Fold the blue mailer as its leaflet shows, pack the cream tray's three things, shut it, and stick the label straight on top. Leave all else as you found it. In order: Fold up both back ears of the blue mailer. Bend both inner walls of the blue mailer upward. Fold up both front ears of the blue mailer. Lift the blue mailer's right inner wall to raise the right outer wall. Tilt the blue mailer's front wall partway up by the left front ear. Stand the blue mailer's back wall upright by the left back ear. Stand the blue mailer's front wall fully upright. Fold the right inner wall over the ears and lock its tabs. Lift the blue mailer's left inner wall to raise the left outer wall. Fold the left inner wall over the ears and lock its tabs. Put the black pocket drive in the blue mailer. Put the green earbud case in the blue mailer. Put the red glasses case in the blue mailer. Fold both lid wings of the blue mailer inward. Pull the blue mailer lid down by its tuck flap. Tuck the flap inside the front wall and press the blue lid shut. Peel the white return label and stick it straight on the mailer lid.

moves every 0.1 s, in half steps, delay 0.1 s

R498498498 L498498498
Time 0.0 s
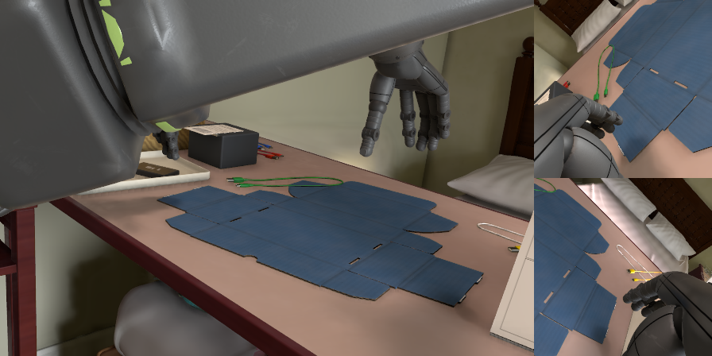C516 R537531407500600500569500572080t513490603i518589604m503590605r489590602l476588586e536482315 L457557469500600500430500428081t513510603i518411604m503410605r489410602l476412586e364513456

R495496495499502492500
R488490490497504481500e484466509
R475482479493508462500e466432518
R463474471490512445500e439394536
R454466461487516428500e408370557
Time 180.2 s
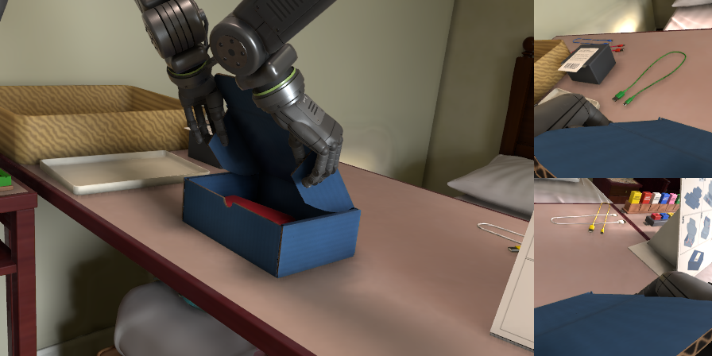C516 R518548434499593537597509479004t518532603i517554607m503543604r490540601l477544592e524466366 L486548472537593494504492400000t515467605i518452607m504459603r490464601l477460592e424464492

Rt496480501i501515497m500517501r500521501l500520500 Li497518493
Rt497480501i501519496m500518501r499521501l501518500 Lt492485494
Rt498481500i501522496m500518501r499520500l500516499 Li495515494
Rt499483500i501522497m500521500r500515501l500515497
Rt500484498i500513501m501520500r500520500l500514496
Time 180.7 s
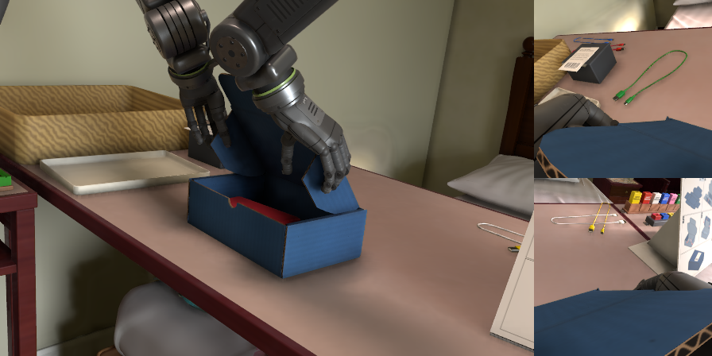C516 R518548434499593538597509479054t513506605i518578603m503567606r490568603l477570592e524466366 L486548473536593494505492400002t518471605i523455606m504458603r490463602l477460592e424464492

Rt500489498i500503502m500517499l500511496
Ri499496502r500510499
Ri500497501m500504499r500505499l500504497 Li496517493
hold
hold
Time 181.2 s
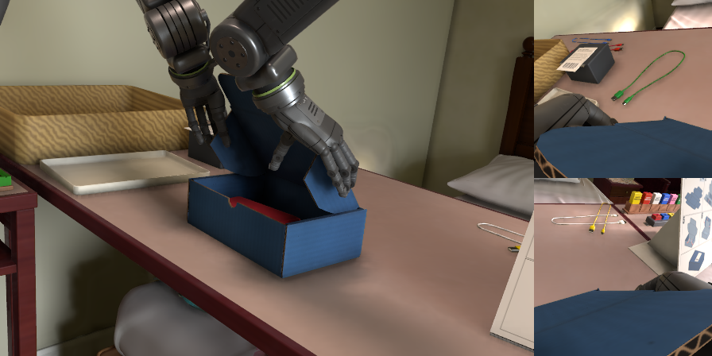C516 R518548434499593538597509480080t513490603i518586605m503590605r490590602l477585587e524466366 L486548472536593494504491400001t516469605i522453607m504458603r490463602l477460592e424464492

hold
Ri500503499 Li495516494
Lt492485494
hold
hold
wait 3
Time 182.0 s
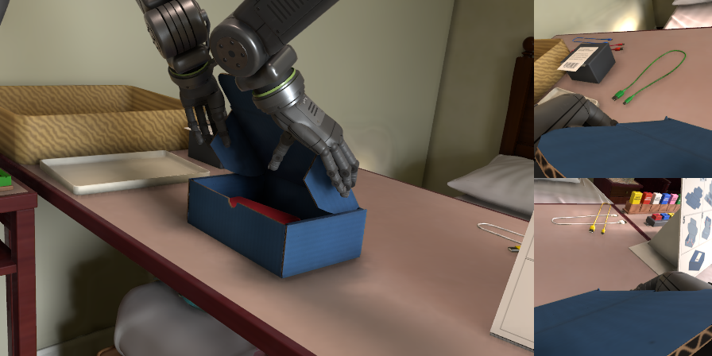C516 R518548434499593538597509480080t513490603i518588605m503590605r490590602l477586587e524466366 L486548472536593494505491400001t517470605i522454607m504458603r490463602l477460592e424464492

hold
hold
hold
hold
hold
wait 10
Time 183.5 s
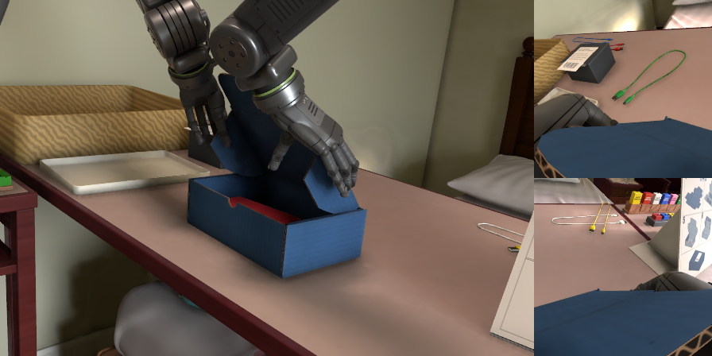C516 R518548434499593538597509480080t513490603i518588605m503590605r490590602l477587586e524466366 L486548472536593494505491400001t517470605i522454607m504458603r490463602l477460592e424464492

hold
hold
hold
hold
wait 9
R496492491496494499500 Lt493484494i495516493
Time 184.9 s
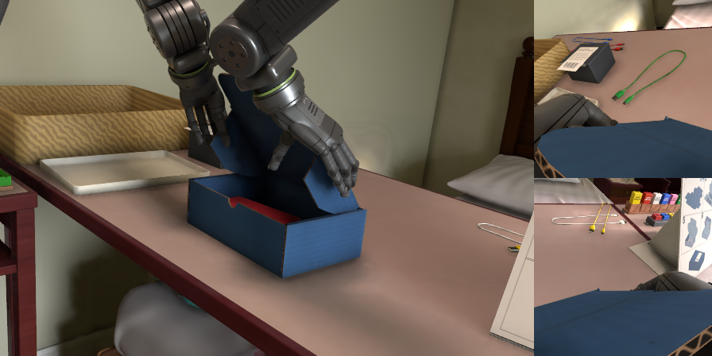C516 R518548434499593538597509480080t513490603i518588605m503590605r490590602l477587586e524466366 L486548472536593494505491400001t517470605i522454607m504458603r490463602l477460592e424464492

R490480478494484497500
R487468461489470494500
R490458445485458491500e507450440 L496502497498502500500t495486495i499517493
R502456433481446491500e504446419 L496502497
R518462424480438488500e508462388
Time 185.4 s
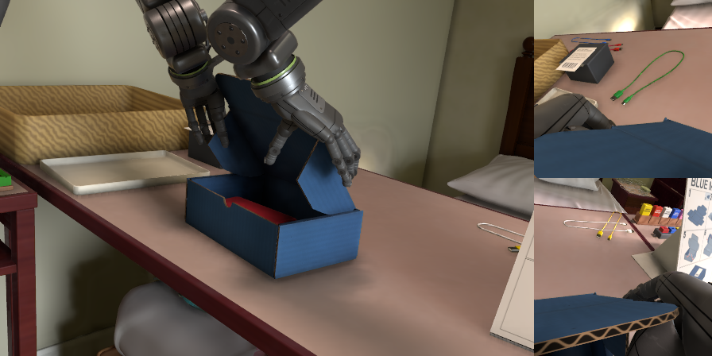C516 R516543427497595532600505496080t513490603i518588605m503590605r490590602l477587586e525462361 L486548472537593493504491400000t513469605i515454606m504458603r490463602l477460592e424464492

R532454433476438488500e509480374
R543434453472444487500e499480392
R545412488468452486500e494474432
R540396524466460486500e487456483
R527404562470462486500e483450536
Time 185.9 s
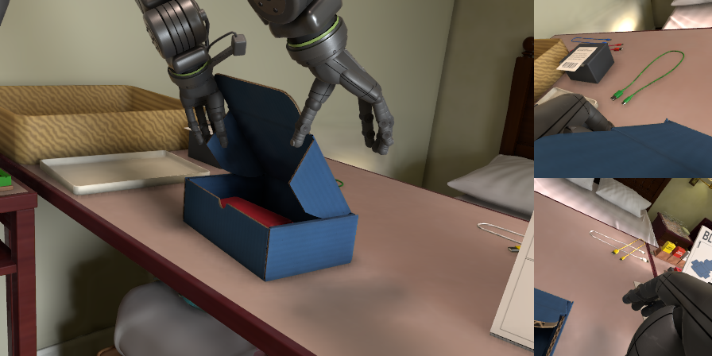C516 R524531417496599512594500534080t513490603i518588605m503590605r490590602l477587586e525455340 L486548472537593493504491400000t512469605i514455606m504458603r490463602l477460592e423465492

R507430595479460490500e485460572
R491458618489456494500e485476593
R480480631496454497500
R478490624498458500500
R479496604502464500500
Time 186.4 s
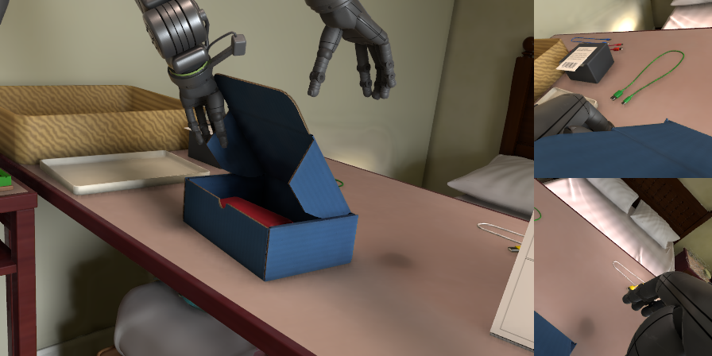C516 R525520439500600499578501562080t513490603i518588605m503590605r490590602l477587586e522448355 L486548472537593493504491400000t512469605i514455606m504458603r490463602l477460592e423465492

R485498574502476500500
R491500541502486498500
hold
hold
hold
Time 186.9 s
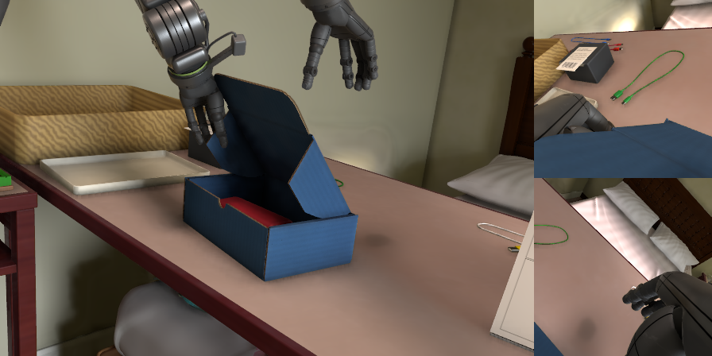C516 R523520449500600500571500571080t513490603i518588605m503590605r490590602l477587586e521450362 L486548472537593493504491400000t512469605i514455606m504458603r490463602l477460592e423464492

hold
hold
hold
hold
hold
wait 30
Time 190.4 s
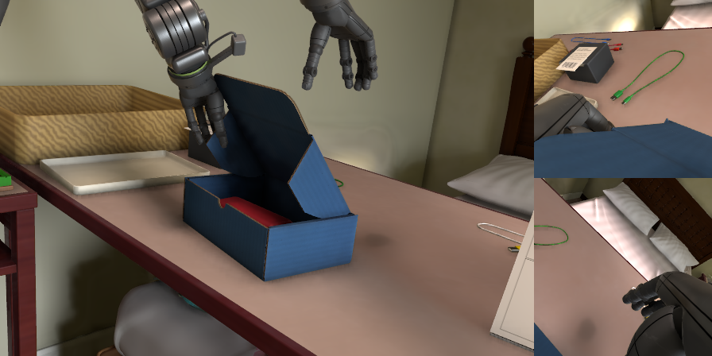C516 R523520449500600500571500571080t513490603i518588605m503590605r490590602l477587586e521450362 L486548472537593493504491400000t512469605i514455606m504458603r490463602l477460592e423465492

hold
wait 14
R482504497500498500500
R468510496500494500500
R452516493500492500500e496498511
R447520492500492500500
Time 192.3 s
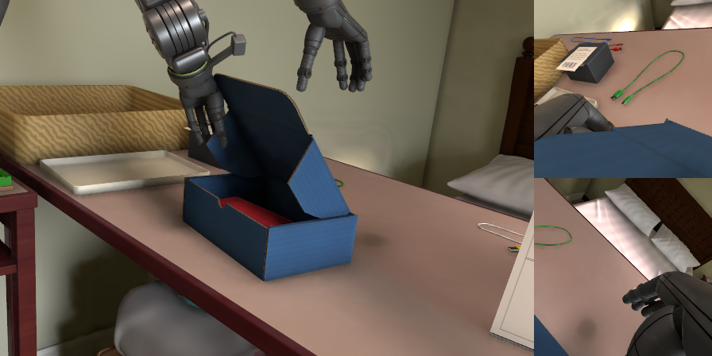C516 R519521449500600500569500572080t513490603i518588605m503590605r490590602l477587586e521450363 L486548472537593493504491400000t512469605i514455606m504458603r490463602l477460592e423464492

R447520492500492500500
R450516493500492500500
R466512496
R480506496
hold
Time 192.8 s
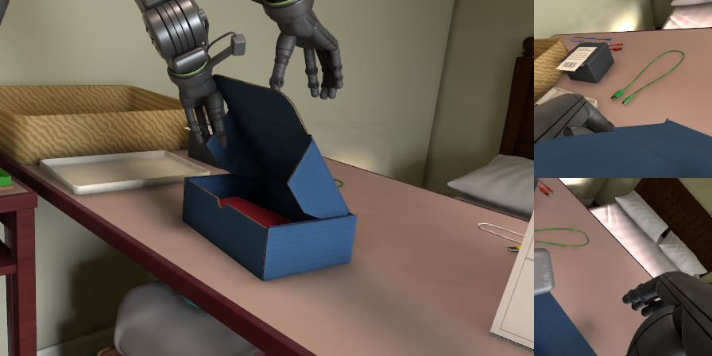C516 R511524448500600500566500575080t511490603i518588605m503590605r490590602l477587586e520450365 L486548472537593493504491400000t512469605i514455606m504458603r490463602l477460592e423465492

Rt502499500
hold
Rt503498500
hold
Lt498493498i502510497
Rt503498499 Lt500501500i500501500
Rt504498499 Li499499500m500499500r500499500l500499500
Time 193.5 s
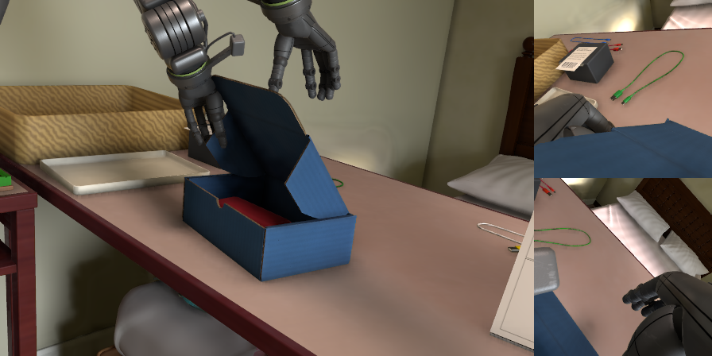C516 R511524448500600500566500575080t511490603i518588605m503590605r490590602l477587586e520450365 L486548472537592493503491400000t512469605i515454606m504458603r490463602l477460592e423465492

Lt500501500i499497500m500498500r500498500l500498500
Rt503498500 Lt499501500i499497500m500497500r500497500l500497500
Lt499502500i499494501m500496501r500496500l499496500
Lt500508499i500491498m500490501r500490501l499485501
Rt501498500 Lt501515499i501482497m500486502r499480502l500481500
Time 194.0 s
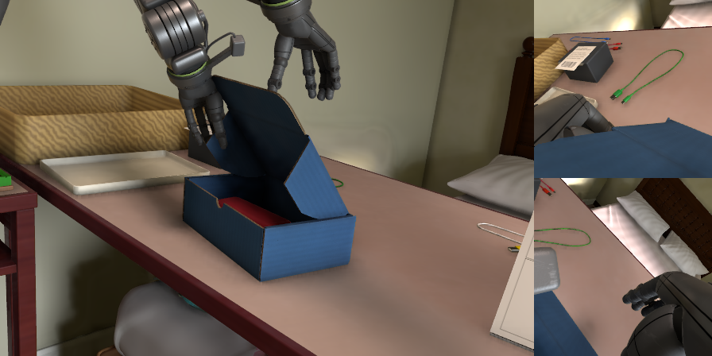C516 R511524448500600500566500575080t514489603i518588605m503590605r490590602l477587586e520450365 L486548472537593492503491400005t512472605i514453606m504455603r490461601l477458592e423465492

Lt501522498i502482499m500483501r500479501l500479500
Lt501526497i502484500m500482501r500480500l500482500
Lt501528496i501483500m500482500r500482500l500484499
Rt501500500 Lt502528495i502483500m500482501r500479499l501486497
Lt502525494i502482499m500481500r500480500l501486495
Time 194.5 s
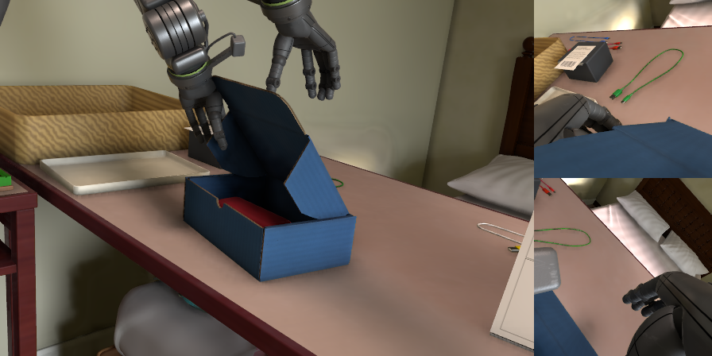C516 R511524448500600500566500575080t513488603i518588605m503590605r490590602l477587586e520450364 L486548472537593492503490401059t513502602i516430605m504430605r490432603l476428592e423465492

Li501488499m500486500r500485499l500488494
Rt501501500 Lt500506497r500491499l500492496
Lt499502499
Rt500501500 Lt499499501
Rt501500500 Lt499495503
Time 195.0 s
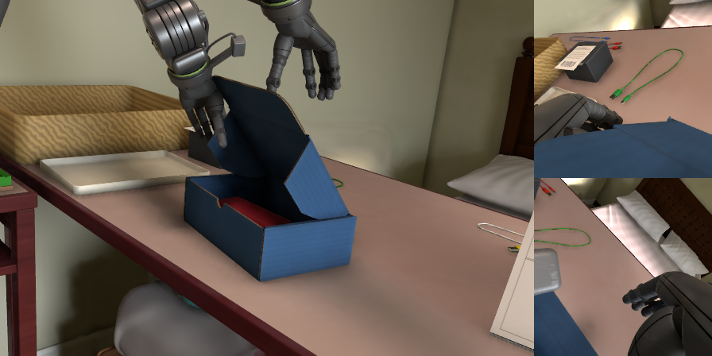C516 R511524448500600500566500575080t513489603i518588605m503590605r490590602l477587586e520450365 L486548472537593492503490401081t514523598i517411604m504411606r489410602l476412586e423465492

Rt501500500 Lt499496502
Rt500501500 Lt498496501
L491492496502506502500t499495502
Rt500502500 L476480496505518505500t499495502
Rt501502501 L458466498509534508500t500496502
Rt500502500 L442458506512548510500e436452519
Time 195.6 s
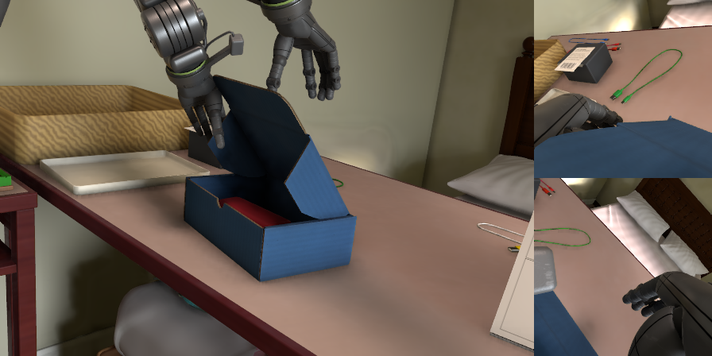C516 R511524448500600500566500575080t513492603i518588605m503590605r490590602l477587586e520450365 L484547472535593492498492400081t512513602i517411604m504411606r489410602l476412586e420462493

Rt500502500 L434458518514558515500e405460530
L430464536515566517500e373486538
R496500499t500501500 L444472551517570517500e352518542
R492502499 L465480561518572515500e360538534
R488504500502498498500t501499500 L493488562518574515500e393546521
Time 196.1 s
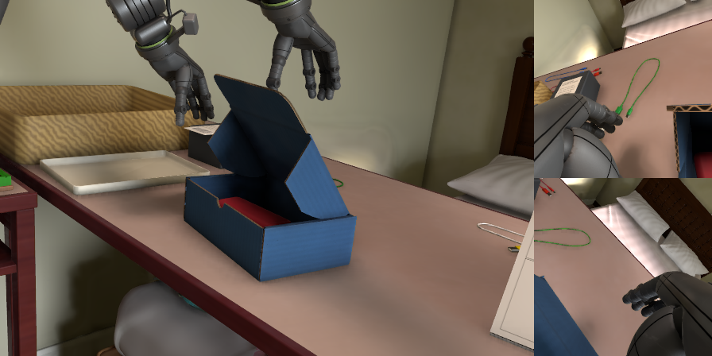C516 R510524448500600500566500575080t513494603i518588605m503590605r490590602l477587586e520450365 L472540478521597489457499410081t513511603i517411604m504411606r489410602l476412586e396460500

R482508499 L521496563518574513500e428546513
R478512498505496497500 L542500560518576513500e464544508
R474514497505494497500 L552504560516576511500e491530504
R472516497505494497500 L557506555516576511500e518514501
R468520496505494497500t502499500 L558508549515576509500e533508500
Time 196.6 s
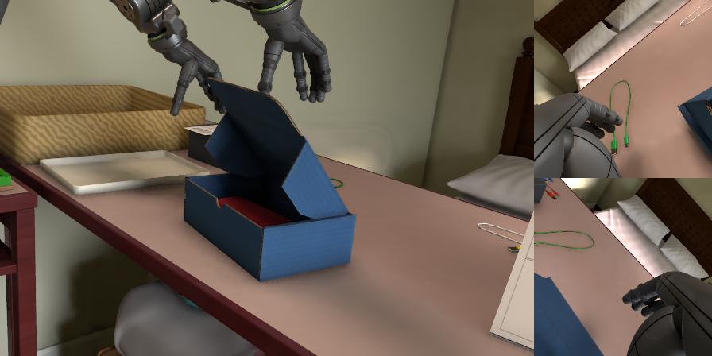C516 R507526448502600502564497577080t512494603i518588605m503590605r490590602l477587586e520451366 L477540491506600493417501444081t513511603i517411604m504411606r489410602l476412586e388467502

R469524494505496497500 L565512534513576506500
R469524494505496497500t503499500 L572516517509576504500e570510494
R469526492505496497500 L582522497506576501500e579522492
R471526493505496497500 L589526481504578499500e585546489
R471526493505496497500 L590530472502578498500
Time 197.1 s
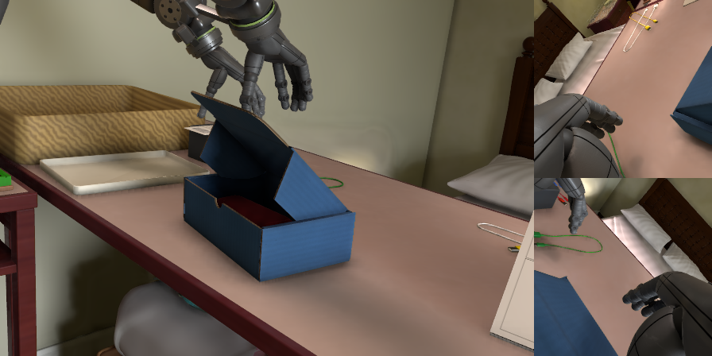C516 R501531448504600504561494579080t513494603i518588605m503590605r490590602l477587586e520454368 L488543496499600499401499488081t513511603i517411604m504411606r489410602l476412586e397468501

R473528491507496497500 L592532466500578498500
R474530489507496495500 L592534464500578498500
R474530489509496494500 L593534460498580498500
R475530489509496494500 L588540449498576498500
R476532488511494494500 L582550429498572498500
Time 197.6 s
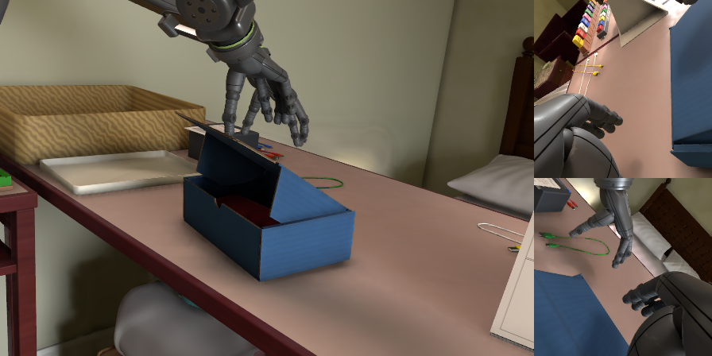C516 R496537446507599509558488580080t513494603i518588605m503590605r490590602l477587586e521460371 L509550491498600500411498546081t513511603i517411604m504411606r489410602l476412586e422487493

R478532488512494492500e502532511 L571562409498564498500
R478534486512494492500e500534512 L564568394501554496500
R480534486514496490500 L551564395500544498500
R480534486514496492500 L540554412502534498500
R484534487514498492500 L526536438500522498500
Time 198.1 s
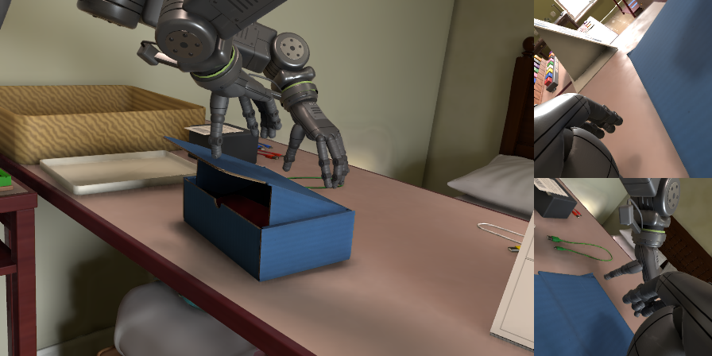C516 R492543445511598517555480581080t514494603i518588605m503590605r490590602l477587586e521465373 L522561475499600499435500576081t513511603i517411604m504411606r489410602l476412586e441497476

R488534490514498492500 L511520463500512498500
R487532492512500492500
R487528494512500492500
R489522494509500494500
R493518495507500495500t500499499e497520508
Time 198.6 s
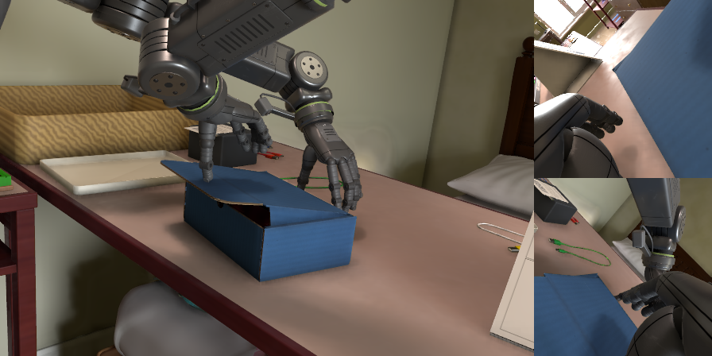C516 R490550443517595526552469579080t514494604i518588605m503590605r490590602l477587586e521476374 L526567467500600499443501582081t513511603i517411604m504411606r489410602l476412586e449500463

R495512495505500497500
hold
Rt499499500
hold
hold
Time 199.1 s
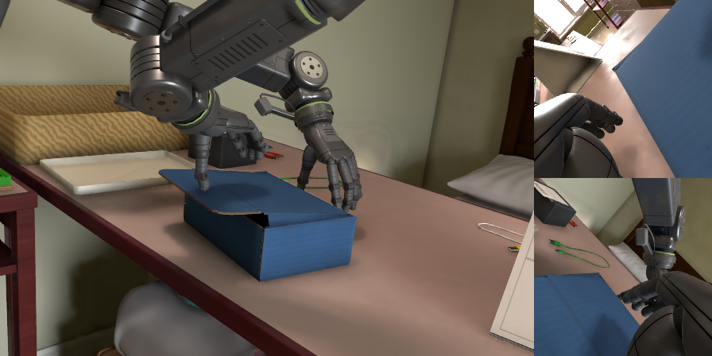C516 R489552442518594528552466579080t514495603i518588605m503590605r490590602l477587586e521477375 L526566467500600500443500582081t513511603i517411604m504411606r489410602l476412586e449500463

hold
Rt499499500
hold
Rt498499499
hold
hold
Rt499499500
hold
hold
hold
Rt500499500
hold
hold
hold
hold
Rt501499500
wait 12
Rt501499500
hold
hold
Rt502499499
hold
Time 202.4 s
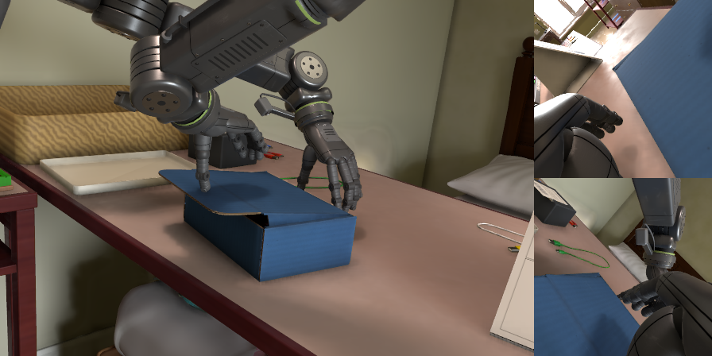C516 R489552442518594528552466579080t513494603i518588605m503590605r490590602l477587586e521477375 L526567467500600500443500582081t513511603i517411604m504411606r489410602l476412586e449500463

hold
Rt499497501
Rt498496501
hold
Rt499497499
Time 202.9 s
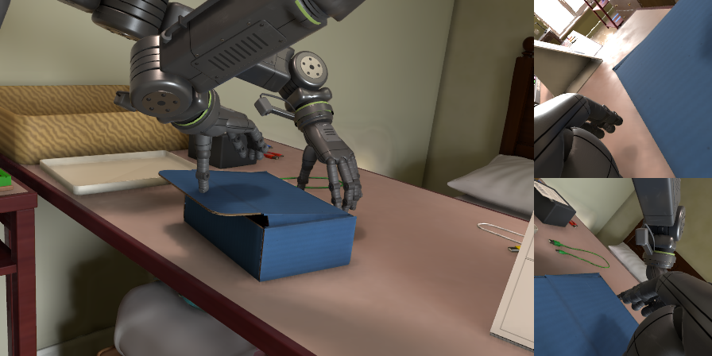C516 R489552442518594528552466579080t513491604i518588605m503590605r490590602l477587586e521477375 L526567467500600500443500582081t513511603i517411604m504411606r489410602l476412586e449500463

Rt499498499
Re507526481
Re515570452
R498500500t500501500e515610428
Re507628418 L495498495
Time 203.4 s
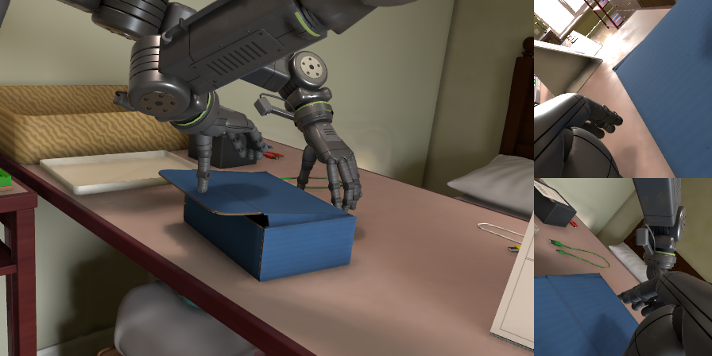C516 R489552443518594528552466579080t512489603i518588605m503590605r490590602l477587586e522481373 L526566467500600500443500582081t513511603i517411604m504411606r489410602l476412586e449500463

Re493634415
Re480632419
Re465632423
R502498498502500498500e452628428
Re438624436
